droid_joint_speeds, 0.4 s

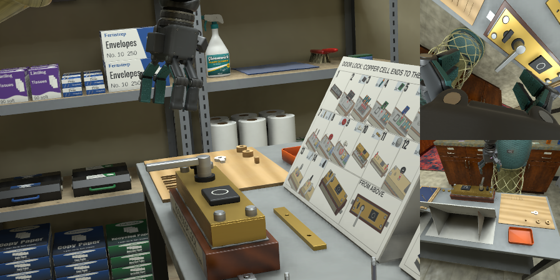R joints 111 42 78 118 -63 -93 50, 567 -108 216, -23 -8 -97, 41 -91 -2, 112. Torso joints 632. Camera 510 -1206 381, 12 97 -21, 99 -14 -8

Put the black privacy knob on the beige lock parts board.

[-0.22, 0.07, 0.35, 0.00, -0.30, -0.10, 0.44, 0.00, -0.003]
